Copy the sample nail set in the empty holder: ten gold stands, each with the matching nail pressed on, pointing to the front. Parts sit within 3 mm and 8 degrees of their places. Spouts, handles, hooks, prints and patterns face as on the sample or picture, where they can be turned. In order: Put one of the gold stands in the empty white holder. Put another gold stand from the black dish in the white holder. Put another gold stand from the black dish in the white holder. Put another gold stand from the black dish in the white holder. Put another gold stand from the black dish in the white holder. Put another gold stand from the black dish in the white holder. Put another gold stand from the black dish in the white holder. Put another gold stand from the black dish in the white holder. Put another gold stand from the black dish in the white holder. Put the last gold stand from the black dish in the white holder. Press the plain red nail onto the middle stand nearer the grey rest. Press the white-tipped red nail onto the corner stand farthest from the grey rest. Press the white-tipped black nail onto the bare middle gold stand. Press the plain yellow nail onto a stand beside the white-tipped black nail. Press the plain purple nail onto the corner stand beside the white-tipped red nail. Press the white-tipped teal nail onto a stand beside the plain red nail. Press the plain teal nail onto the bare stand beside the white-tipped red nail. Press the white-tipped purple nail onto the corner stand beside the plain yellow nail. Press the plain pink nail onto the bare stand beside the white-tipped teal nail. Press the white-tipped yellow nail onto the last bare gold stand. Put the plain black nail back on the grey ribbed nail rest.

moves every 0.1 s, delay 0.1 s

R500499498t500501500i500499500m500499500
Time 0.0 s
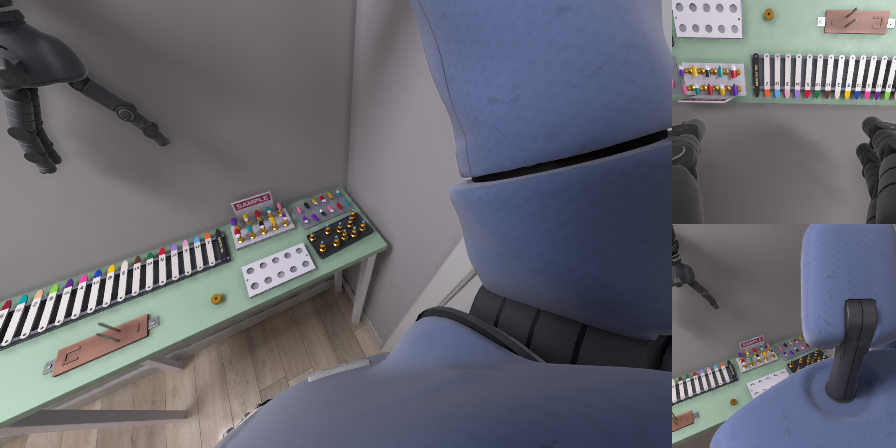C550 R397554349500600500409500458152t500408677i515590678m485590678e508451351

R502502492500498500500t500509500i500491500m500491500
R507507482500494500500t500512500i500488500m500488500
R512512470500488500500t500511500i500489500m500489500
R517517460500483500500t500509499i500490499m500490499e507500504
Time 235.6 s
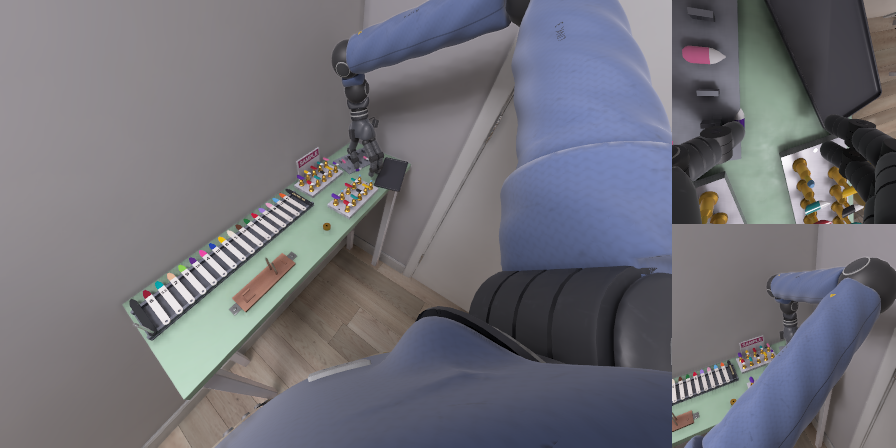C550 R534628435518595476558470424080t500448676i515550678m485550678e594501388

R502498495498500498500e492499502
R503497495498500498500e489495501
R502498496498500498500e488494501
R502498496e487495502
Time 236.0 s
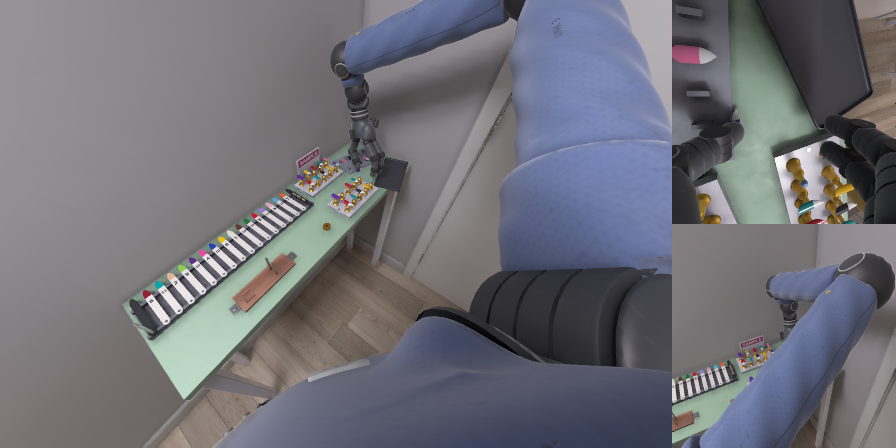C550 R536627433520594474557467425080t500447676i515550678m485550678e592499388

R501499497499500499500
R501500497
R501500497
R501500496
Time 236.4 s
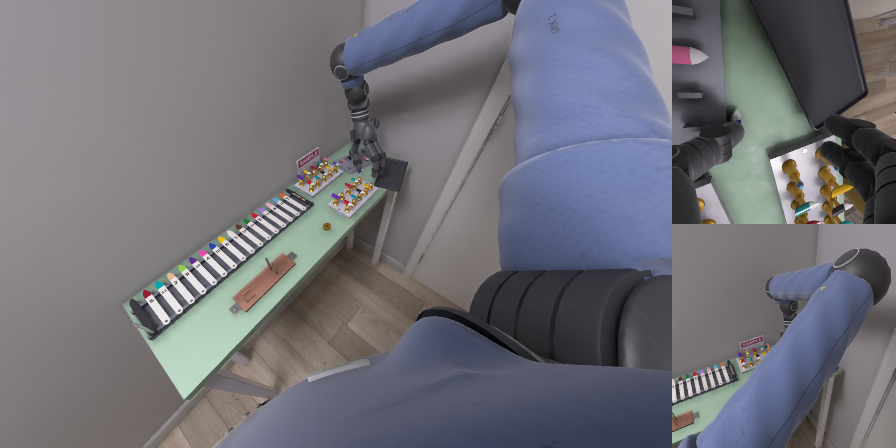C550 R536628432521594473557466425080t500448676i515550678m485550678e591498388

R501499496
R502499497
R503499496
R503499494
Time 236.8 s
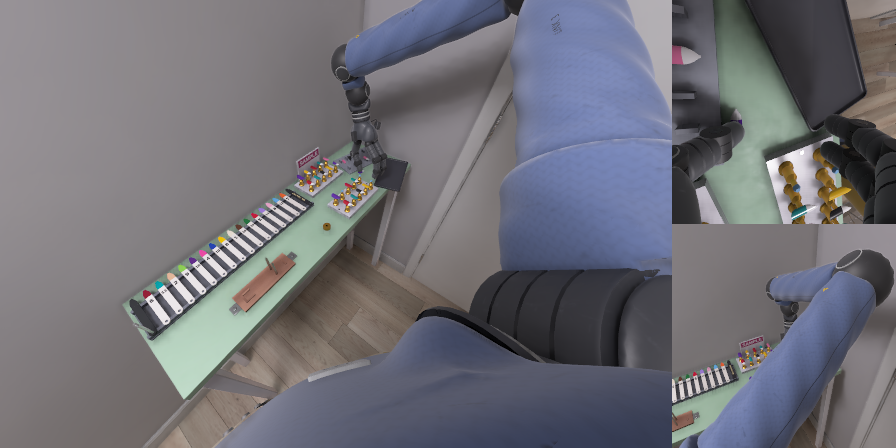C550 R538628431521594473557466425080t500448676i515550678m485550678e592498387

R503498494
R504498494
R504498494
R503498494
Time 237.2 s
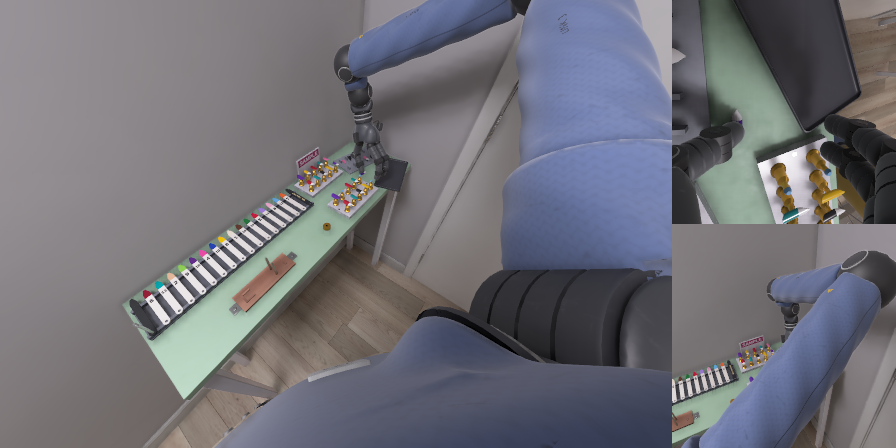C550 R539628429521594473557466425080t500448676i515550678m485550678e595498386

R501495497
R498491500
R495484503
R494480505
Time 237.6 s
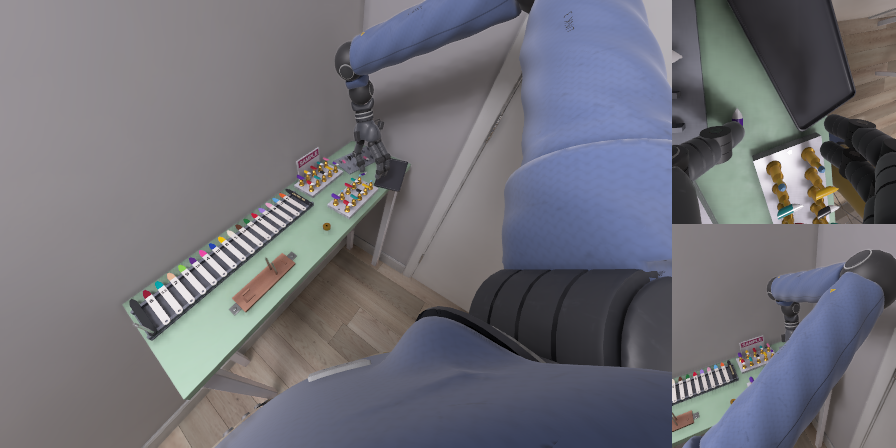C550 R539625429521594473557466425080t500448676i515550678m485550678e595496386

R496485503
hold
R500499499
hold
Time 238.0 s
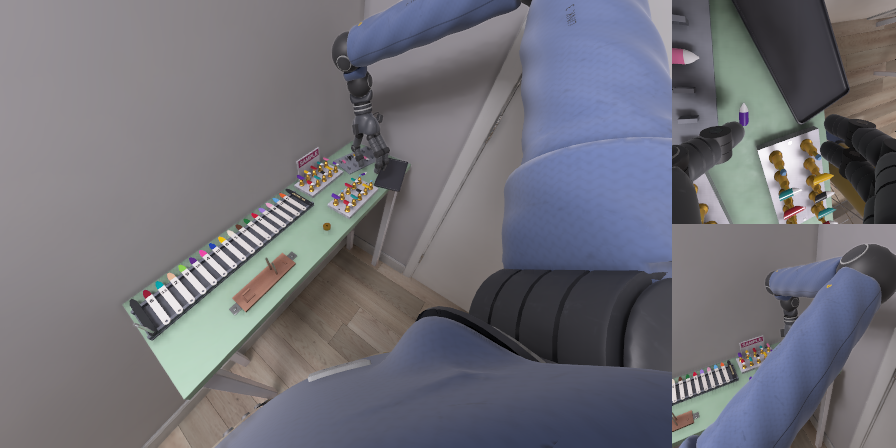C550 R538622431521594473557466425080t500448676i515550678m485550678e594495386

hold
hold
R501505499500499500500
R503512500
R504513499
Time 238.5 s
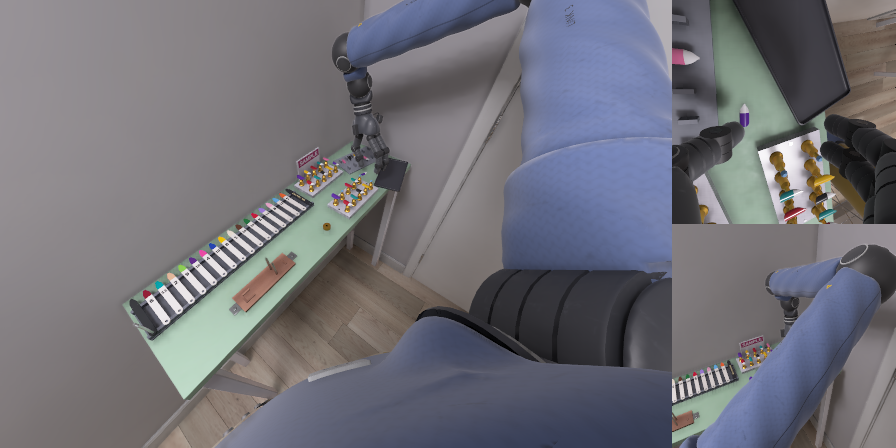C550 R539624431521594473557466426080t500448676i515550678m485550678e594496386

R503510497e499506503
R502506495
R501502495
R503500495
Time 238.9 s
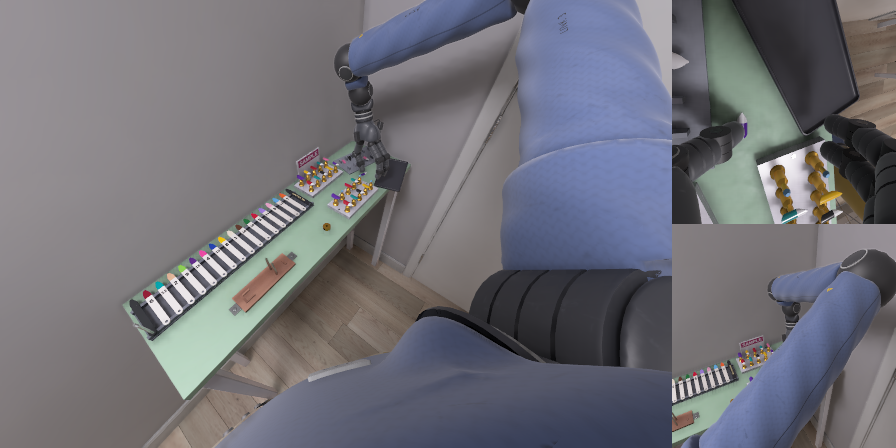C550 R540628430521594473557465426080t500448676i515550678m485550678e595498386

R504499494
R505498492
R504498492
R501495496
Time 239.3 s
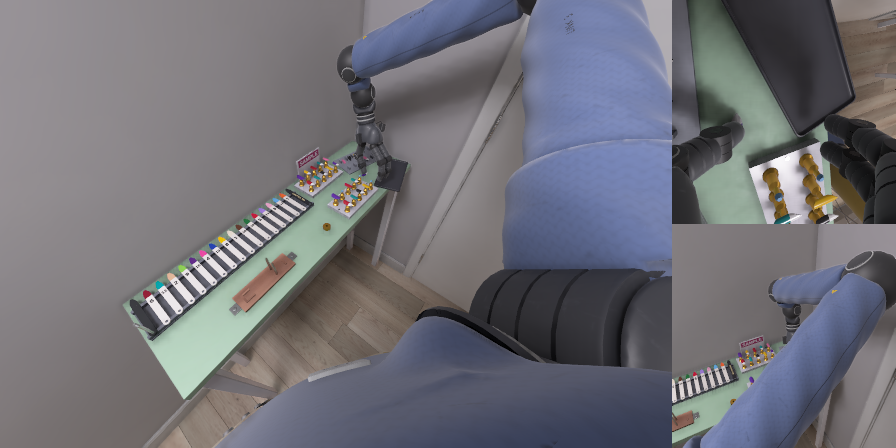C550 R542628428521594473557466426080t500448676i515550678m485550678e598498385

R497491500
R494484503
R493480504
R495485503
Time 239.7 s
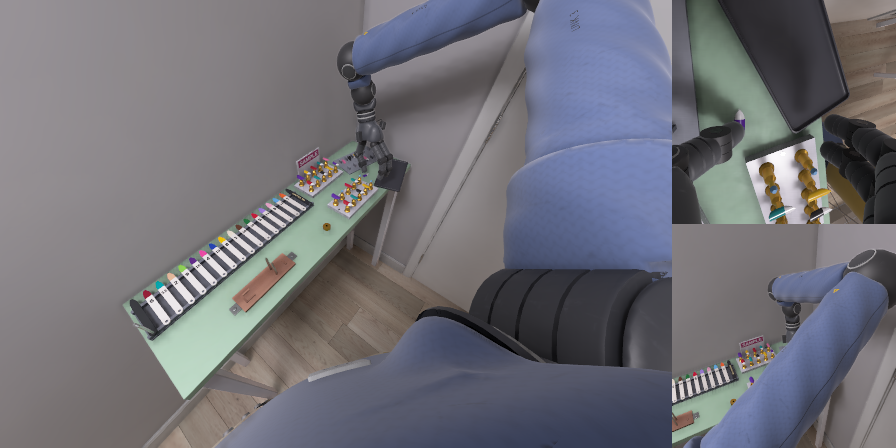C550 R540624428521594473557466426080t500448676i515550678m485550678e596495385

R498494500
hold
hold
R497499502504502503500t500504500i500496499m500496499
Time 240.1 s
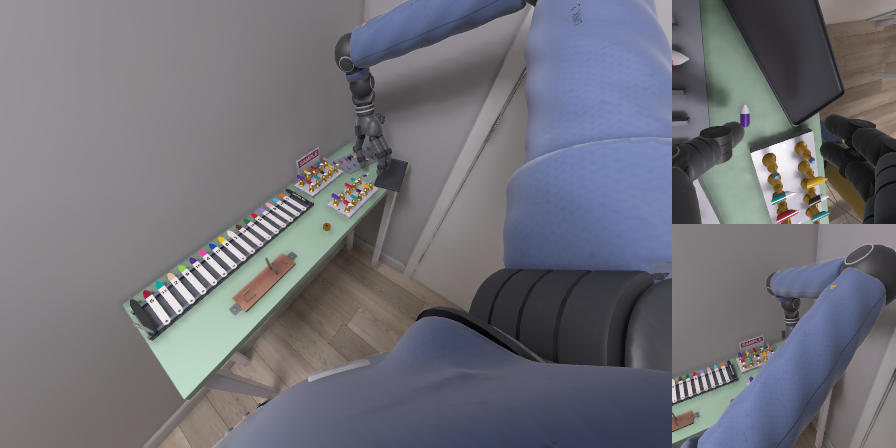C550 R540622429521594473557466426080t500448676i515550678m485550678e596495385

R494502506508505506500t500511492i500488488m500488488
R494510509514508509500t500512488i500488487m500488487
R492518510518509511500t500512485i500487485m500488485
R494517506516508510500t500511488i500489491m500489491
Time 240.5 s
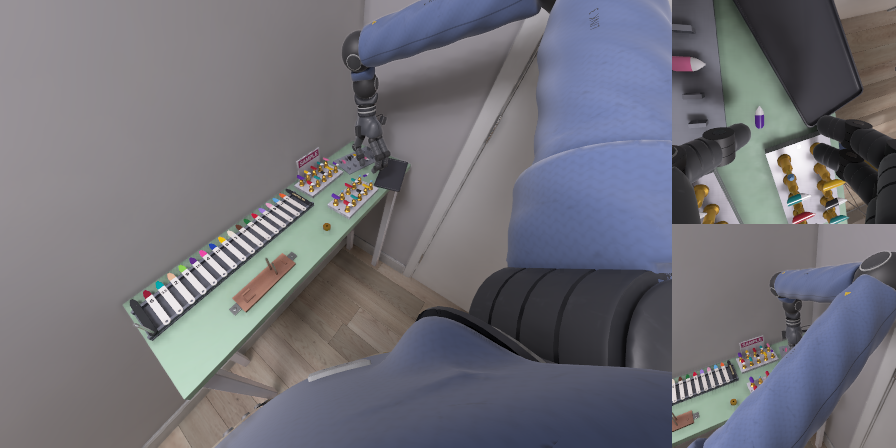C550 R536627434508599489552487416053t500461665i515537665m485536665e611500381

R496513503512506507500i500489495m500489495e536528492
R498506500506504504500t500504497i500491498m500491498e521523497
Rt500502500i500487500m500488500
R499498499501500501500t500503501i500493500m500490500
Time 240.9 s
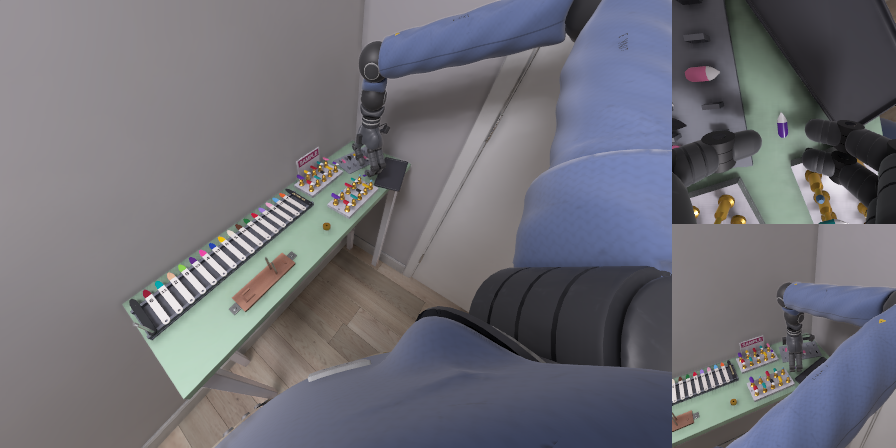C550 R535630435501600499547499412033t500469658i515524660m485524660e620507379

Rt500506501i500495500m500495500
Rt500512500i500496500m500496500
Rt500502499i500497499m500499499
Rt500502500i500498500m500498500
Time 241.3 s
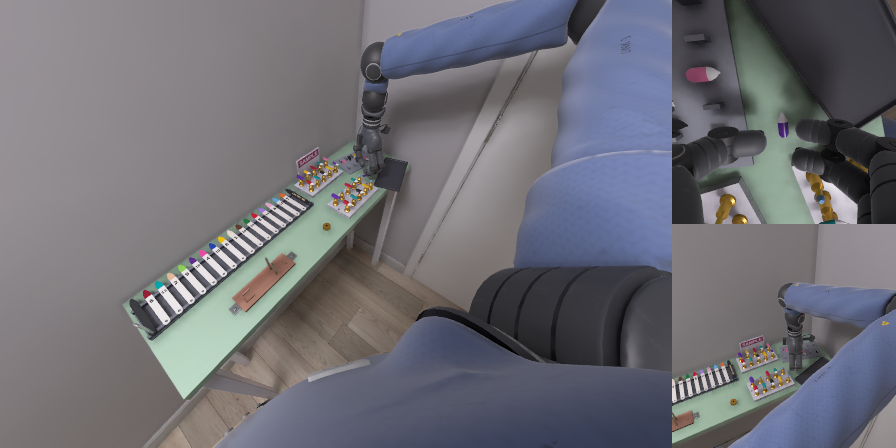C550 R535630435500600500547500412018t500477659i515518660m485518660e621507379

Rt500504500
Rt500505500
Rt500502500i500499500
Rt500504497i500495498m500496498
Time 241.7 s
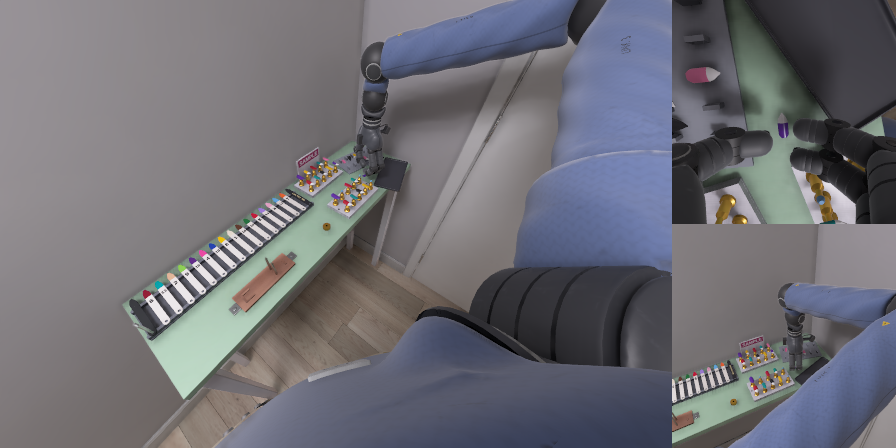C550 R535631435500600500547500412015t500480659i515517660m485517660e621507379

Rt500502500i500499500m500501500
Ri500501500m500501500
R499503499
R499511499
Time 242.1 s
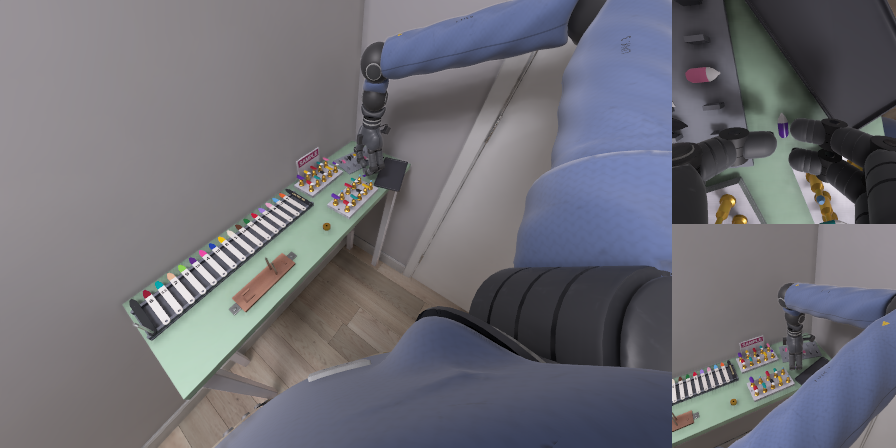C550 R535631435500600500547500412012t500482659i515516660m485517660e621507379

R500514499
R500512498500501500500e500513504
R500509498e503515503
R500505498e502515503
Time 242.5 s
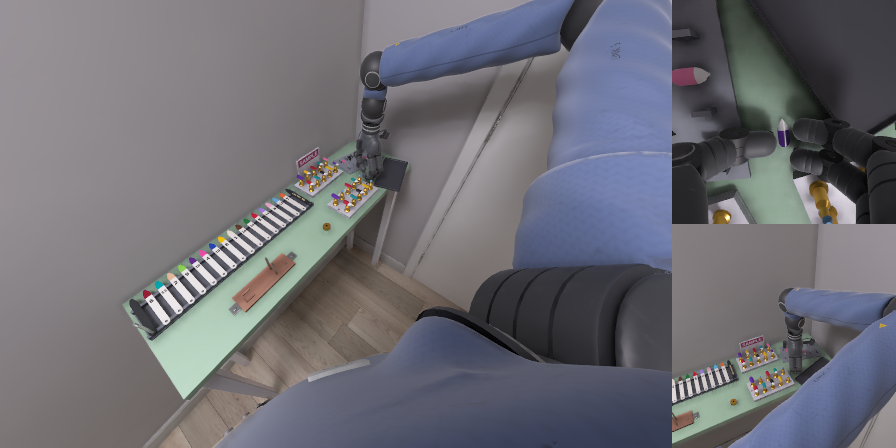C550 R535637435500600500547500412013t500482659i515517660m485517660e621512380

R499501499e502511502
hold
hold
R500500498
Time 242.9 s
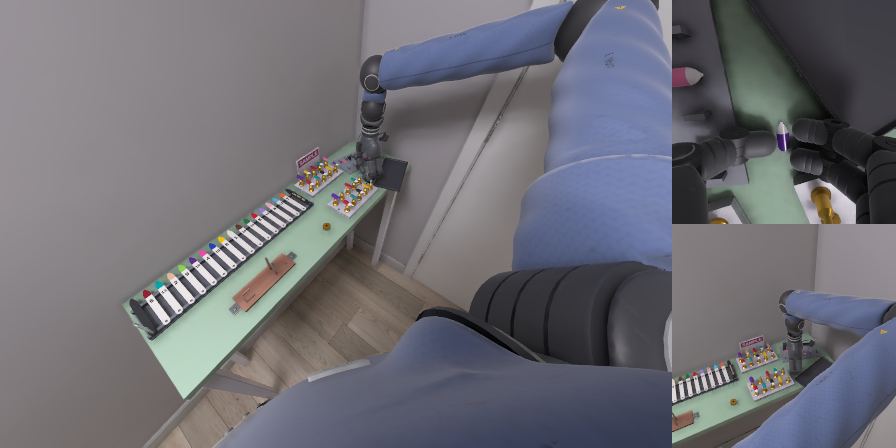C550 R535638435500600500547500411012t500482658i515517660m485517660e621514381

hold
Rt500505500i500496500m500496500
hold
Ri500495500m500496500
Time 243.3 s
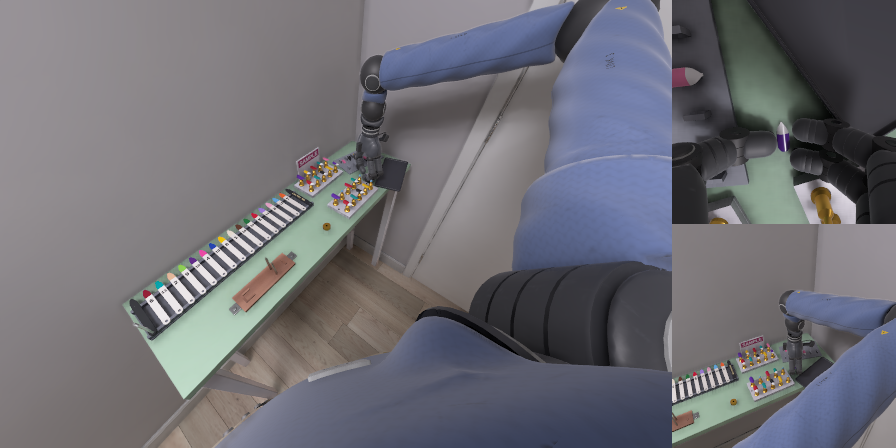C550 R535638435500600500547500411009t500484658i515515660m485515660e622514381

Rt500503500i500496500m500496500
Rt500499500i500501500m500500501
Rt500500499i500500499m500500499
R499500499m500500499
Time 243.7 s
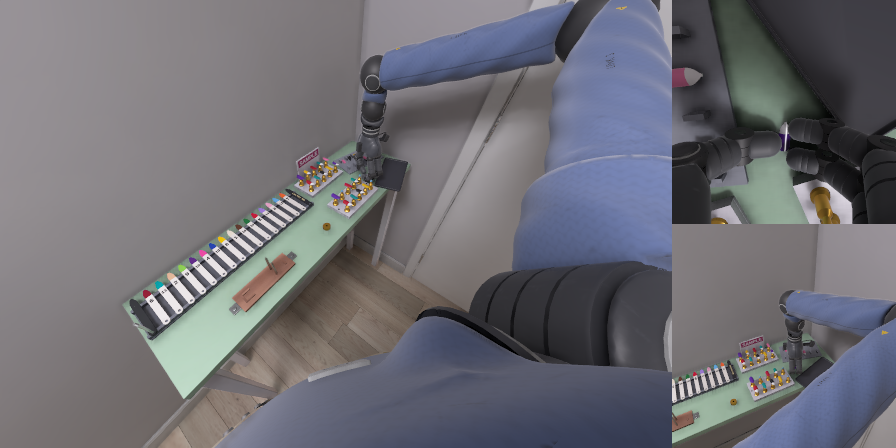C550 R535638435500600500547500411005t500486658i515513660m485513660e622514381

Rt500501500i500499500m500499500
hold
hold
R499497499
R499495499
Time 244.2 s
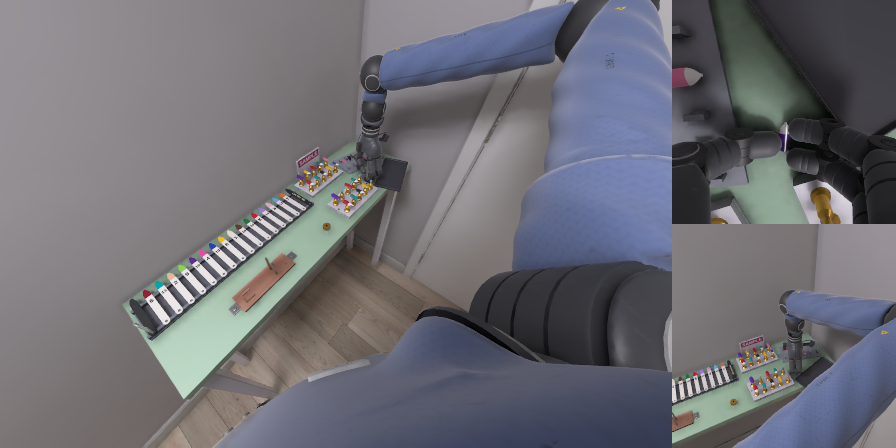C550 R535638435500600500547500411005t500486658i515513660m485513660e622514381

hold
hold
R500498498
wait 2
R499494499t500502499i500499500
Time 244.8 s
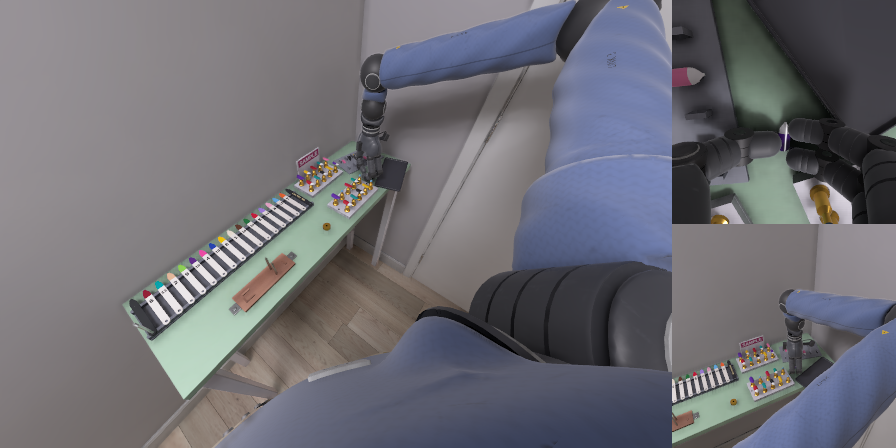C550 R535637435500600500547500412005t500486659i515513660m485513660e622514380

R499490498
R500485495500506500500m500498499
R501482491500513500500i500498499
R501482486500520500500
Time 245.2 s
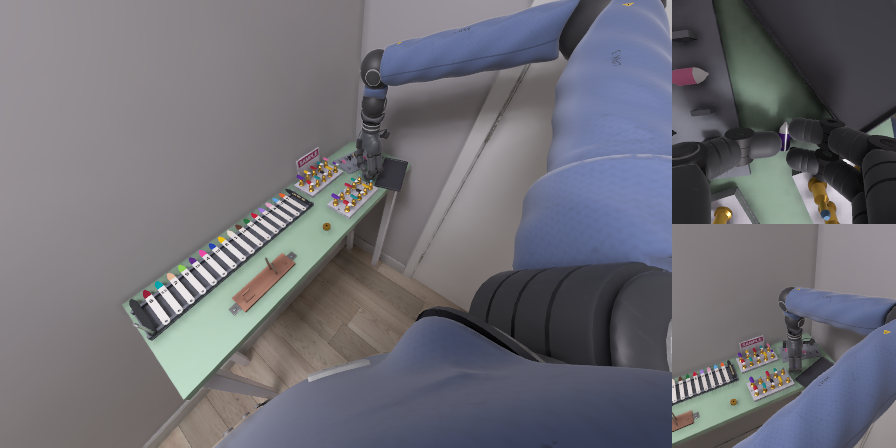C550 R535633434500600500541500409005t500486658i515513660m485513660e624512379

R501483482500527500500
R501486479500530499500e510499494
R501487479499531499500e508499495
R501488479499531500500e508501495
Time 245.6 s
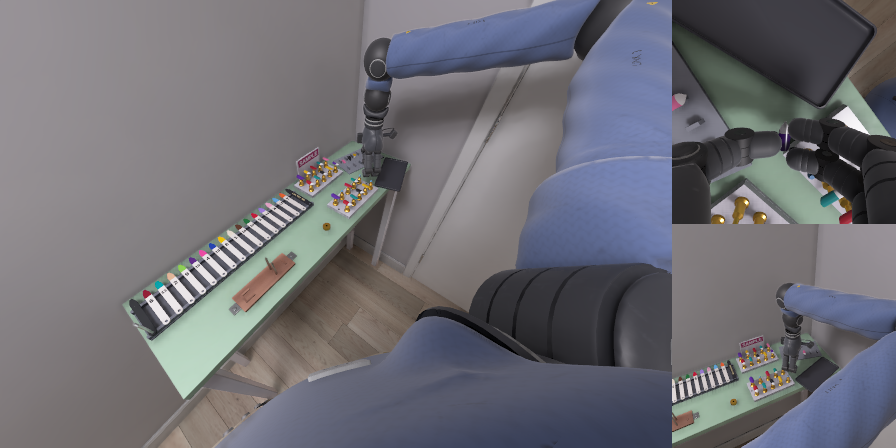C550 R536626425500600500495500400004t500486659i515513660m485513660e629512376

R501489478500530500500e510502494
R501490477500531500500e511504494
R501492478499529500500e510504495
R501498482499523500500
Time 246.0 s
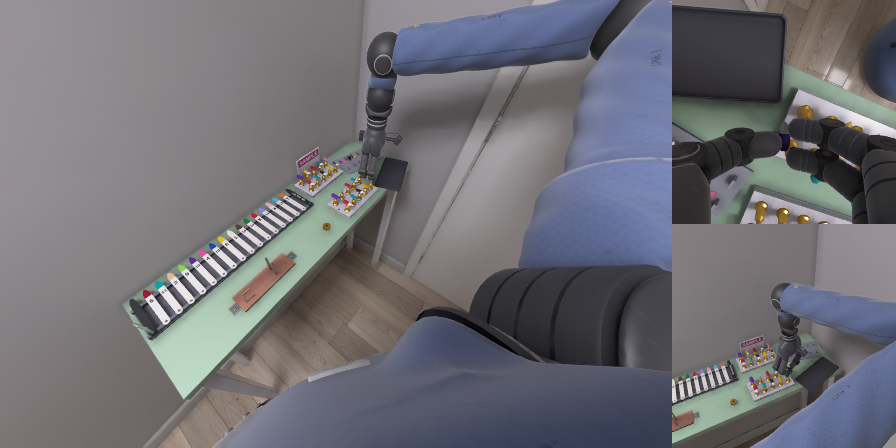C550 R537622417500600501456501410004t500486659i515513660m485513660e633513373

R500503487499516500500
R500502493500509500500
hold
R500498499499500500500
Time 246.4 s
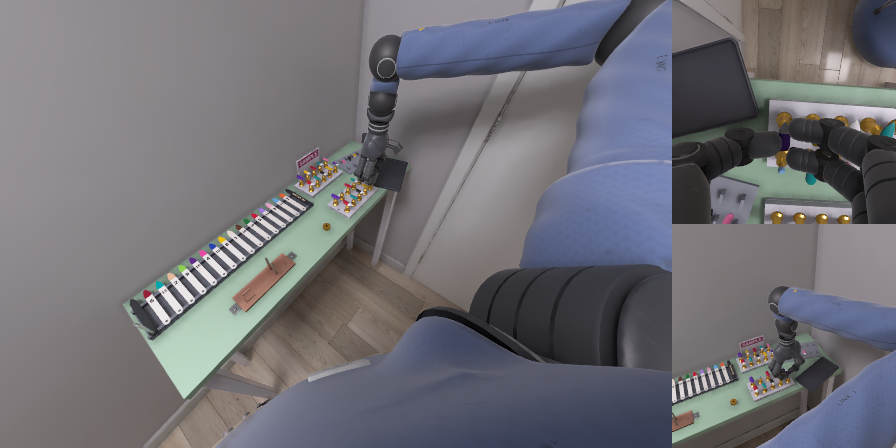C550 R537623413500600500438500422004t500486659i515513660m485513660e635514373

hold
R499499499
hold
hold
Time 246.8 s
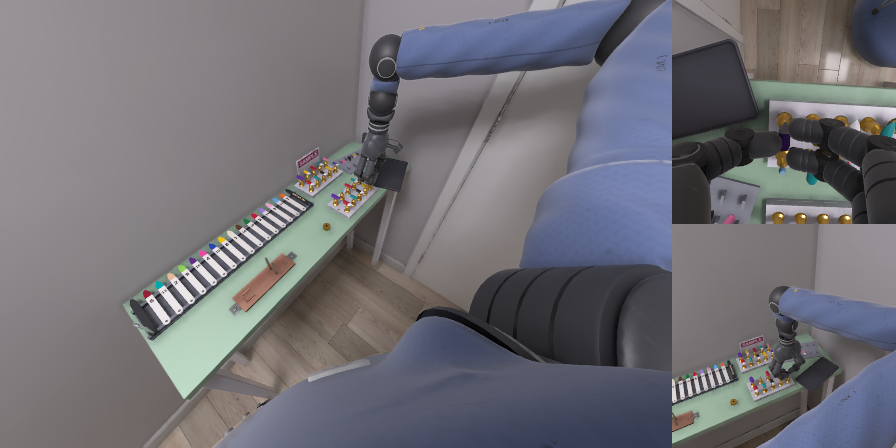C550 R537623413500600499438499421004t500486659i515513660m485513660e634514373

R500501498501504500500
R501503497501507501500
R501504497
R500504498
